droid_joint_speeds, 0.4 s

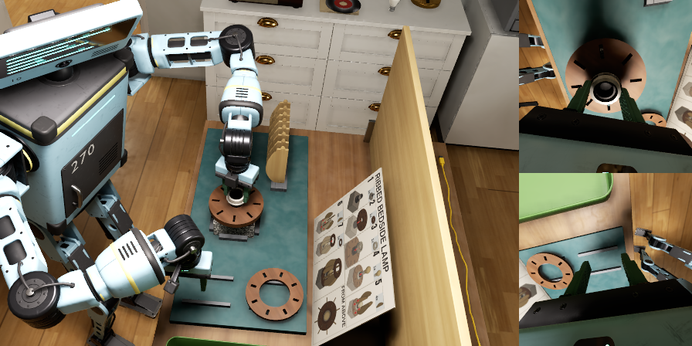R joints 89 38 -76 97 81 -97 -53, 486 -187 161, 0 2 -100, -93 -36 -1, 56. L joints 113 30 -111 102 -83 74 160, 453 132 145, 0 0 -100, 100 2 0, 51. Torso joints 498. Base. Camera 860 -719 1282, -25 62 -74, 91 42 5

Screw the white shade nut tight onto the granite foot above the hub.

[0.00, 0.00, 0.00, 0.00, 0.00, 0.00, 0.00, 0.49, -0.04, -0.01, -0.02, -0.01, -0.04, -0.03, 0.01, 0.60, 0.000, 0.000, 0.000, 0.000]
